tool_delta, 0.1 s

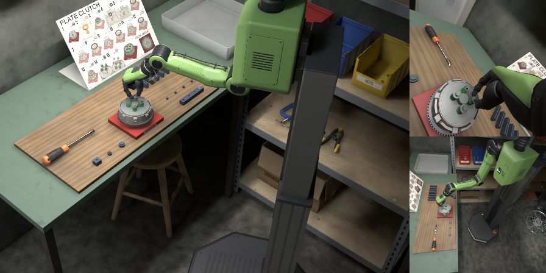R -210 1341 1630, 2 99 10, -97 0 25, 0, tips 5 37 125, 24 57 126, 7 44 76, -10 41 68. Base. Camera 2317, 3 69 73, 100 -4 0

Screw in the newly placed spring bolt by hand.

R500500501500500500500t509501499i495498498m500500500r500500499 B500500500
